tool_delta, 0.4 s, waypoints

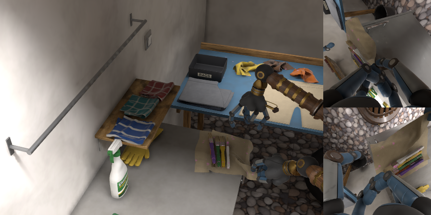R 386 1210 1503, -21 97 -10, -97 -22 -11, 115, tips 0 -75 179, -26 0 109, 0 60 179, 16 0 140. L 399 1272 1259, -51 65 57, 71 69 -15, 0, tips 0 8 177, -27 0 110, -1 -10 178, 15 0 140. Base. Camera 2206, -1 59 81, 100 1 0

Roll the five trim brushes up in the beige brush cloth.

R492556509496507511499t500500500i500500504m500500500r507500489 L507509500503497499501t500498499i500500504m500505497r506500490
